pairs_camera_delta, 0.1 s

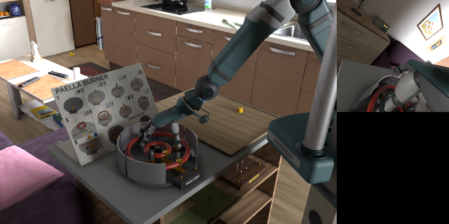R -25 101 1079, -14 87 48, -99 -10 -11, 96, tips 15 -12 123, 24 105 124, 6 106 125. Base. Camera 751, 1 -89 -46

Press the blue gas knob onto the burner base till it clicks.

position x=+4 y=-9 z=+18 rotation rx=+0.0 ry=+1.8 rz=+0.9 thumb thumb_x=+0 thumb_y=+1 thumb_z=+0 index index_x=+0 index_y=-1 index_z=+0 middle middle_x=+0 middle_y=-2 middle_z=+0 | base forward=+0 left=+0 turn_left=+0.0
